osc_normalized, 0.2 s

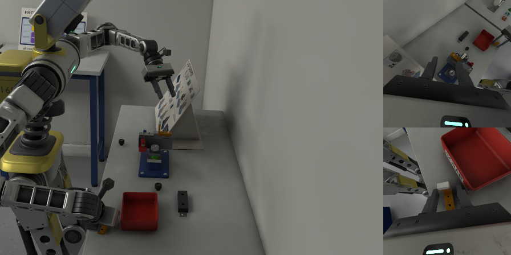R 260 -327 19, 16 66 -73, 97 -24 0, 42. L 426 148 250, 39 -64 -67, -86 -51 -1, 45. Base. Camera 391 -1369 821, 8 90 -42, 100 -5 8

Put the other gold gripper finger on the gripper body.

[0.000, -0.001, -0.002, 0.000, 0.000, 0.000, 0.99, 0.000, 0.000, 0.000, 0.000, 0.000, 0.000, 0.18, 0.000, 0.000, 0.000]
